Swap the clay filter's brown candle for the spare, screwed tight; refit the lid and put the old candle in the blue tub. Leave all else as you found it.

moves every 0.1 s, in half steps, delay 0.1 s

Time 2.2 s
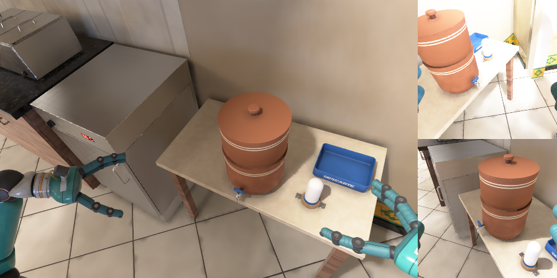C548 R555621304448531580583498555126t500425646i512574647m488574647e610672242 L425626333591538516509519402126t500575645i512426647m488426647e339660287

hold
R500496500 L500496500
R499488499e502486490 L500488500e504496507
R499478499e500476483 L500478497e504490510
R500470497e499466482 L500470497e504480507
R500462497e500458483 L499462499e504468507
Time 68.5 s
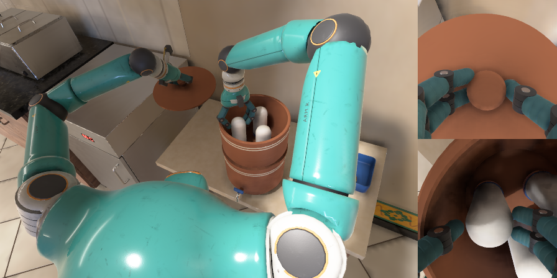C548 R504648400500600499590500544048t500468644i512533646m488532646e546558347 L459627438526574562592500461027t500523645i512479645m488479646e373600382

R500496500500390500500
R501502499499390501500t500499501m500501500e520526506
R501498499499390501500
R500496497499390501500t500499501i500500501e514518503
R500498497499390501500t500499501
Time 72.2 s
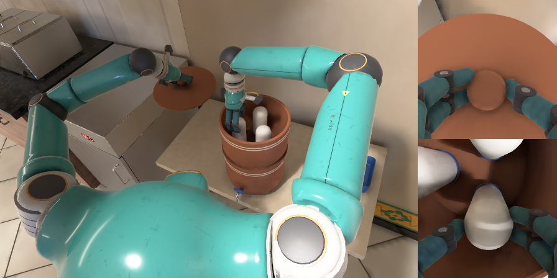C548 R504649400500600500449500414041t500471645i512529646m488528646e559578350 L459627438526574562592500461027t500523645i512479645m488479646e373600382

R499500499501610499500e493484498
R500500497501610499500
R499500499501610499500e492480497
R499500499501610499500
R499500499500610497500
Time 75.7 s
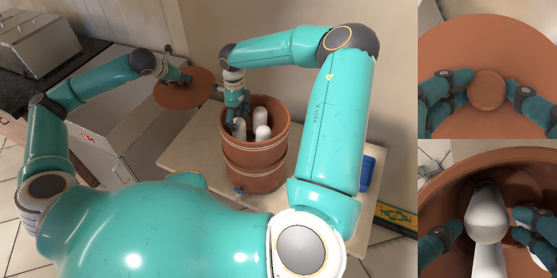C548 R504647400500600500543500590050t500466645i512533647m488533647e551563348 L459627438526574562592500461027t500523645i512479645m488479646e373600382

R499500499499388501500e513520505
R500500500500388500500
R500498500500390500500
R500498497499390501500e510518502
R499500499499390501500
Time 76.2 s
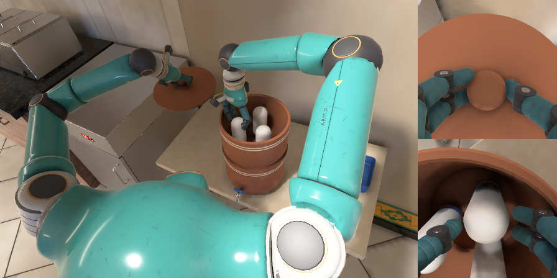C548 R504647400500600500442500582051t500465645i512533646m488533647e555569349 L459627438526574562592500461027t500523645i512479645m488479646e373600382

R499498499500390500500
R499500499499390501500e508516503
R496500498499388501500
R496498498500388500500i500503500e504514502
R497498497500390500500
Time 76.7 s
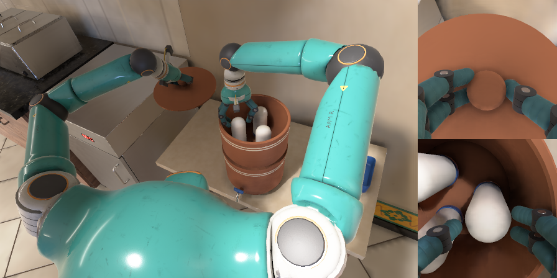C548 R505647400500600500400500490049t500465645i512533646m488530647e557574350 L459628438526574562592500461027t500523645i512479645m488479646e373600382

R497498497500390500500m500504500
R500502497499388499500e504514504
R500498500500388500500m500503500
R499500499499390501500m500501500e504512502
R500502497499390501500m500499500
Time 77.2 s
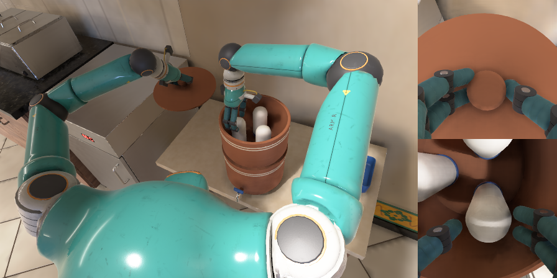C548 R504647400500600500460500408052t500465645i512534646m488534647e559578350 L459628438526574562592500461027t500523645i512479645m488479646e373600382

R500508497500398500500m500499500
R500512497500416500500i500499500e501512501
R500508500500442500500t500505500i500495500m500495500
R500504500500472500500
Ri500495500m500495500
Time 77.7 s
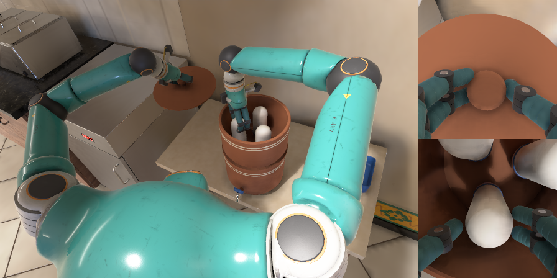C548 R504649400500600500534500406047t500467645i512532646m488532647e559581351 L459627438526574562592500461027t500523645i512479645m488479646e373600382

Ri500498500m500498500
R499502499t500516496i500488497m500488497
Rt500528490i500479494m500479494
Rt500533486i500474491m500473491
R500500497i500474492
Rt500533486i500473491m500473491
R501500499500510500500 Lt500468484m500520493
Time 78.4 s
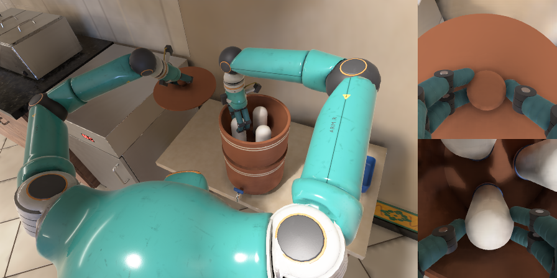C548 R504649400500600500534500406041t500471645i512529646m488529646e559582351 L459628438526574562592500461027t500523645i512479645m488479646e373600382

R500500500500534500500
R500500500501560499500
R500500500501586499500e497488500
R500500500503604500500
R500500500503610500500e497486497
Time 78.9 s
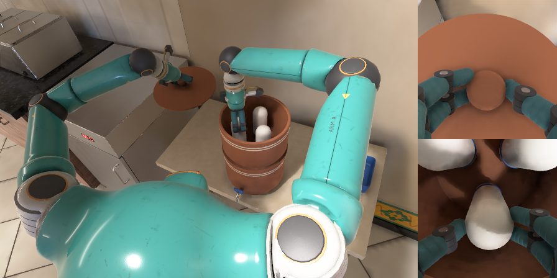C548 R504650400500600499492499400041t500471645i512529646m488529646e559581351 L459627438526574562592500461027t500523645i512479645m488478646e373600382

R500500500501610499500
R500500500501612499500e494484497
R500500500503612500500
R499500499501610499500e494480497
R499500499501610499500
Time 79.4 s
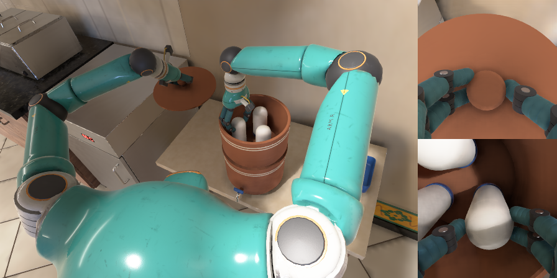C548 R505650400500600500409500458041t500471645i512529646m488529646e558577350 L459627438526574562592500461027t500523645i512479645m488478646e373600382

R499500499501612499500
R499500499500612497500e489482500
R499500499500612497500
R497502500500612497500e484480501
R497500500500610497500
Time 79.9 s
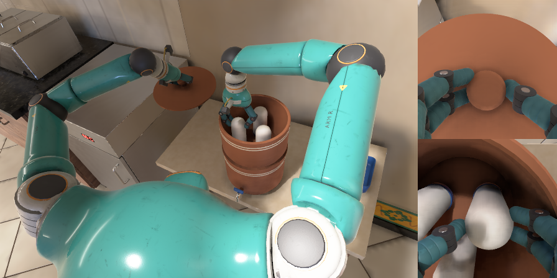C548 R505650400499600500418499558041t500471645i512529646m488529646e557573349 L459627438526574562592500461027t500523645i512479645m488478646e373600382

R499500499500610497500e483480500
R499502499500612497500
R497502500500612497500e483480500
R499502501501610499500
R500502500501610499500e482476498
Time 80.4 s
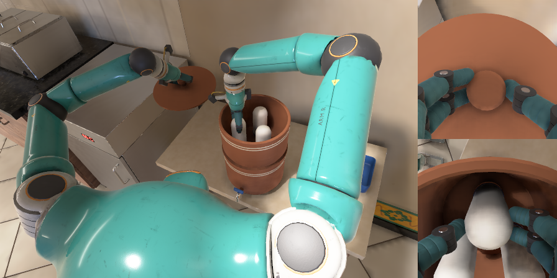C548 R504650400500600500510500599041t500471645i512529646m488529646e553567349 L459627438526574562592500461027t500523645i512479645m488478646e373600382

R500500500500610500500
R500502500500612500500
R500502500501612499500e477476497
R500502500500602497500
R501502501499582499500
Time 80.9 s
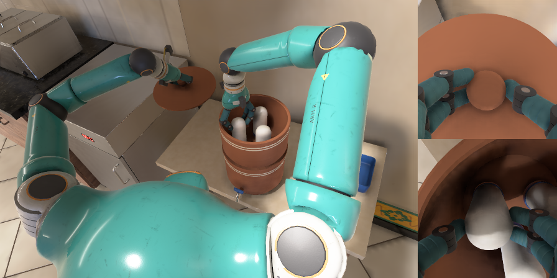C548 R504650400500600500592500540041t500471645i512529646m488529646e548561348 L459627438526574562592500461027t500523645i512479645m488478646e373600382

R501502501500558500500t500521493i500484496m500484496
R501502499500528500500t500504500i500497500m500497500
R501502499500508500500t500499500i500501500m500501500
Rt500498500i500502500m500502500
Rt500498500i500502500m500502500
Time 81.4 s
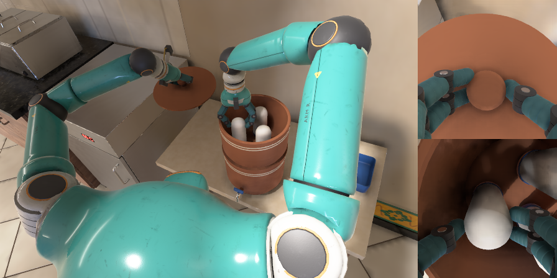C548 R504649400499600500600501496044t500469645i512530646m488530646e546559348 L459627438526574562592500461027t500523645i512479645m488478646e373600382

Ri500502500m500502500
Ri500501500
Rt500499499
R499498499500490497500
R497492500500468497500e497498500
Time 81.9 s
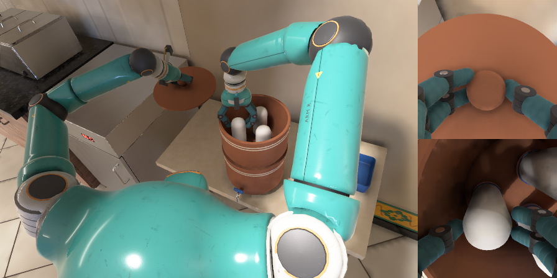C548 R504650400499600500600501497048t500467645i512532646m488532646e547559348 L459627438526574562592500461027t500523645i512479645m488478646e373600382

R497488500500440500500e504502499
R499488499500416500500e514510500
R500492497500400500500e518518502
R500500497497394500500t500499501i500501500m500501500e518524505
R500494500500396500500
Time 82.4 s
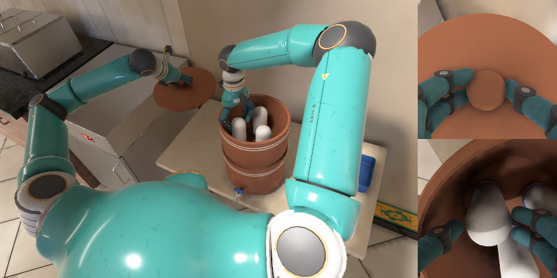C548 R504648400500600500578500563048t500467644i512532646m488532646e549561348 L459628438526574562592500461027t500523645i512479645m488478646e373600382

R501500499500396500500
R501498499499394501500e514518503
R499498499499394501500
R499498499499394501500
R501498499499394501500e511518500
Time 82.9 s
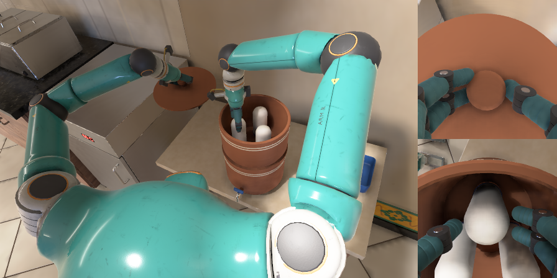C548 R504647400500600500489500599050t500466645i512533646m488533646e553567349 L459628438526574562592500461027t500523645i512479645m488478646e373600382

R501500499499396501500
R499498499500396500500
R499502499500394500500e508516503
R500498500499394501500
R497498497499394501500i500503501e506514503
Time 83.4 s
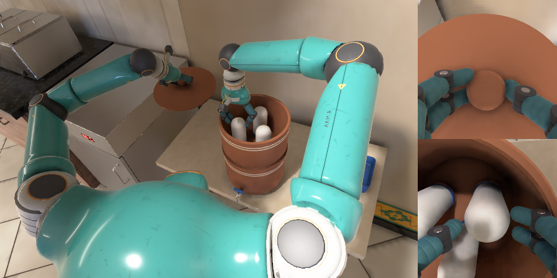C548 R505647400500600500410500544049t500466645i512531646m488533646e556572349 L459628438526574562592500461027t500523645i512479645m488478646e373600382

R496498496500394500500i500504501
R497500497500394500500i500504501
R497504497499394501500i500501500e503516503
R499508499499402501500m500505501
R497508500500420500500
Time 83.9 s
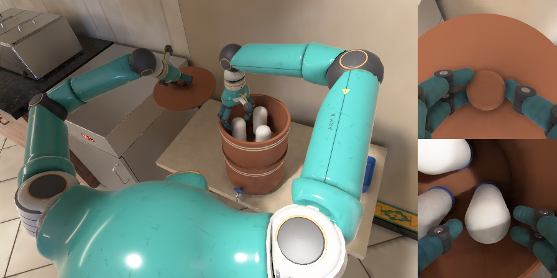C548 R504647400500600500414499448050t500466645i512534647m488531646e558577350 L459627438526574562592500461027t500523645i512479645m488478646e373600382

R499510499500446500500t500505500i500495500m500496500
R499504499500474500500m500495500
R500504497t500505500i500495500m500495500
Rt500499500i500499500m500495500
Rt500509498i500492498m500493498
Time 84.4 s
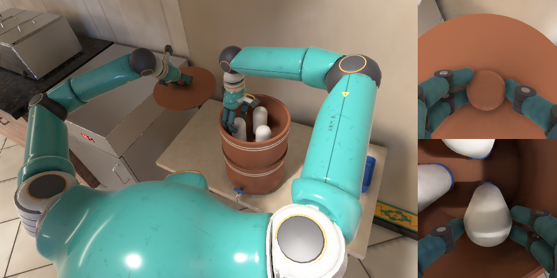C548 R504649400500600500436499423044t500469645i512531647m488529647e559580351 L459627438526574562592500461027t500523645i512479645m488478646e373600382

R501502499t500523493i500483496m500484496
R501502499t500535486i500474492m500476492
Rt500534486i500474492m500475492
Rt500534486i500472491m500474491
R500502497500508500500t500533486e497492500
R500502500500532500500
R501502501500558500500
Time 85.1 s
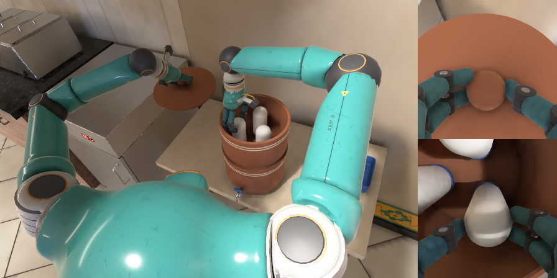C548 R504649400500600500432500426040t500471645i512529646m488527646e558579351 L459628438526574562592500461027t500523645i512479645m488478646e373600382

R503502500501582499500
R503502500501600499500e496486498
R503502500500606500500
R503502500501606499500e494484497
R504502499500608497500
